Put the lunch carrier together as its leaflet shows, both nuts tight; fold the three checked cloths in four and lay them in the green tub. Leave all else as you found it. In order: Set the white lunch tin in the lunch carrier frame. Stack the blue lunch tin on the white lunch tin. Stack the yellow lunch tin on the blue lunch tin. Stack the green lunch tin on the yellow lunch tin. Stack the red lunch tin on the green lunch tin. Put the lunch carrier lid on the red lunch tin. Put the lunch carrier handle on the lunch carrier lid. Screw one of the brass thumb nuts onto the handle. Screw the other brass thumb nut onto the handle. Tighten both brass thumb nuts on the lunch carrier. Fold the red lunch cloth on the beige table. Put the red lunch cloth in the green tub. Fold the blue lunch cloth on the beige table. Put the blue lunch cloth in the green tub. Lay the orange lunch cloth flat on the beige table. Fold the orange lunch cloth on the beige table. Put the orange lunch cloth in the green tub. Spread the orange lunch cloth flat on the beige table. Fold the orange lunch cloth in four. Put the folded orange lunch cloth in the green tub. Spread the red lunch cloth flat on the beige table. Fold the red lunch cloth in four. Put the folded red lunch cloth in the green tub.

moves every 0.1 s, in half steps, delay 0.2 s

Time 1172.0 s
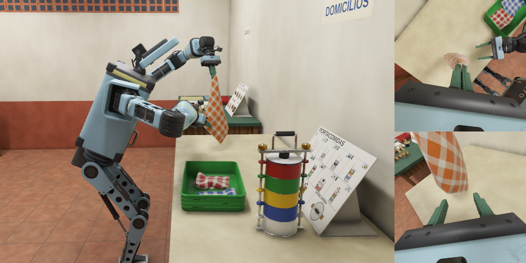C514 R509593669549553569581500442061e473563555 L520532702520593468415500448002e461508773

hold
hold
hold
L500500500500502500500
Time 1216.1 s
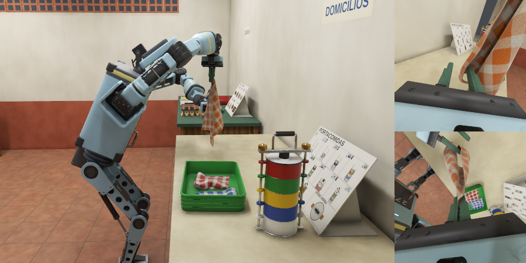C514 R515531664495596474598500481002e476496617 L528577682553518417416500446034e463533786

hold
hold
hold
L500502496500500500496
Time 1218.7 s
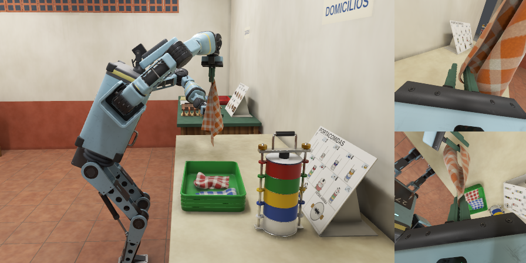C514 R515531664495596474598500481002e476496617 L529582678553518417416500446017e466535783

hold
hold
hold
hold
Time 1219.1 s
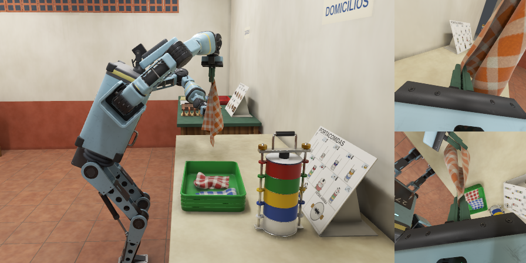C514 R515531664495596474598500481002e476496617 L528582678553518417416500446002e466535783

hold
hold
hold
hold
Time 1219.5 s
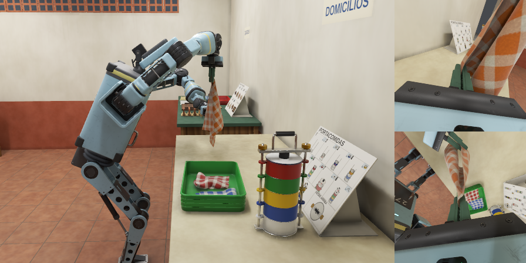C514 R515531664495596474598500481002e476496617 L528582678553518417416500446002e466535783

R506500499 L506496505504500500500
R510500497502498498500 L513490511510502501500
R515502495502496498500 L518490516514502503500
R517502496502496498500 L520492516516502504500
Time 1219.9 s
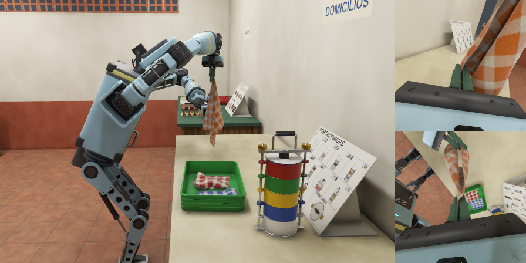C514 R516531664496597474598500482002e476497617 L530581679552521417415502447002e466534783

R519504494500496496500 L522490518516502502500
R521504492500496496500e498498496 L524488523518502502500
R521506492502496496500 L524490525520502504500
R523506492502496496500 L523490527522502504500
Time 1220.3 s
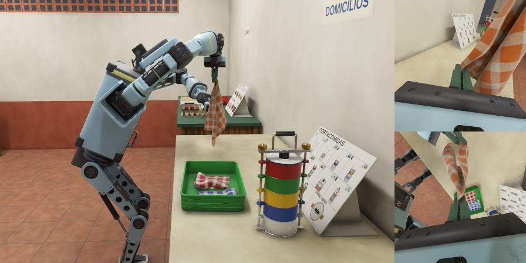C514 R520532662498597475599498485002e477497616 L534579683550532420414506449002e464533785

R525510491502496496500 L523490529524502504500
R527510491503496494500 L523488533526504505500
R529510491503494494500 L521486532528504505500
R531512491503494494500 L517486532528504505500
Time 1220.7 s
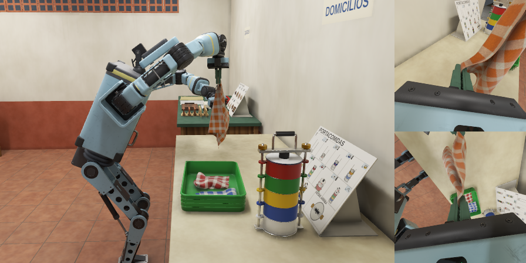C514 R525534661501597477599495487002e478498615 L539577689548545425413511452002e463534787

R531514489503494494500 L515484530528504505500
R531516489503494494500 L513486531530504505500e500462484
R531516489503494494500 L511484531530504505500
R533516489503494494500 L507482529532504505500
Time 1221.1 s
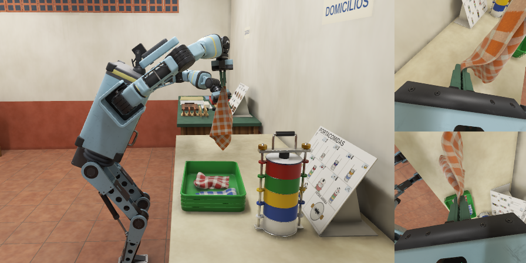C514 R531536659506598479599492491002e479500614 L543574696543562434411517457002e463531785

R533518489503494494500e505506492 L503480528532502505500
R533520489503494494500 L501482526532504505500
R533520489505494492500 L500482524530504505500
R533522489505494492500 L498482520530504505500
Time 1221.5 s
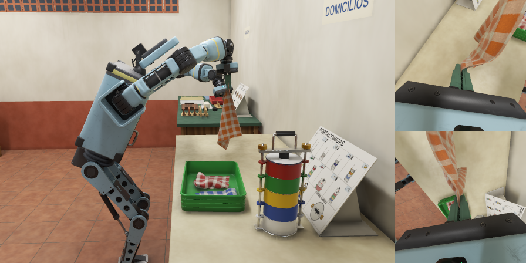C514 R539541656512598482599487496002e481503612 L544570703538579451409523466002e464521779

R533522489503494494500 L500480516532504505500
R531522489503494494500 L505480513532504505500
R531522489503494494500 L515482512530504505500e509472449
R531522491503494494500 L523482512528504503500
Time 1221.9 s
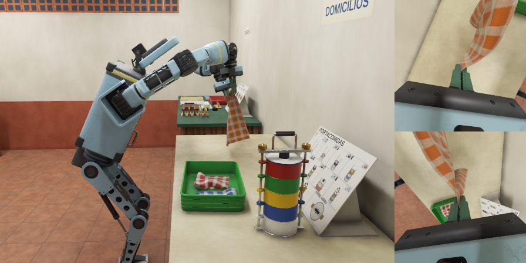C514 R546545654516597484599483499002e483506610 L544566707534588467407526473002e465516774

R529522491503496494500 L525480509526504503500
R527520491503496494500 L523484508526502505500
R525520493502494496500 L523486506526502505500
R525520493502494496500e504506498 L522484504524504502500
